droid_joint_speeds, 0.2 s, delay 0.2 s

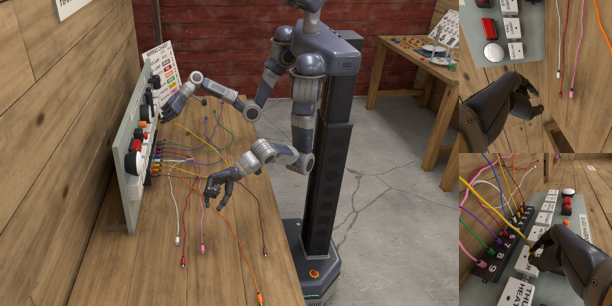R joints -14 34 18 85 33 -75 -109, 633 -81 1002, 77 1 -64, -1 100 0, 3, tips 15 34 124, 16 58 125, 7 45 64, -10 43 57, -22 42 51. L joints 72 5 -25 114 27 -64 -88, 421 489 971, 33 69 -64, -90 43 0, 12, tips 15 -27 125, 15 -66 125, 6 -44 75, -10 -40 66, -21 -40 59. Torso joints 635. Base. Camera 424 1415 1733, -5 -85 -52, -100 6 0

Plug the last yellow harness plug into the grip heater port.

[0.03, 0.01, 0.00, -0.19, 0.01, 0.05, -0.06, 1.00, 0.000, 0.000, 0.000, 0.000, 0.000, 0.000, 0.000, 0.000, 0.000, 0.000, 0.000, 0.000, 0.000, 0.000, 0.000, 0.00, 0.00, 0.00, 0.00, 0.00, 0.00, 0.00, 0.87, 0.000, 0.000, 0.000, 0.000, 0.000, 0.000, 0.000, 0.000, 0.000, 0.000, 0.000, 0.000, 0.000, 0.000, 0.000, 0.000, 0.000, 0.000, 0.00]
